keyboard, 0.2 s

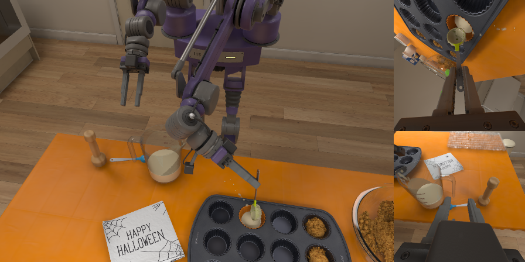R -201 581 676, -9 58 -81, -99 5 15, 32. L 145 640 430, 75 58 -32, -7 56 83, 12. Camera 756, 0 72 69, 100 0 0

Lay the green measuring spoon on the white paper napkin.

R> r2 w2 L> x3
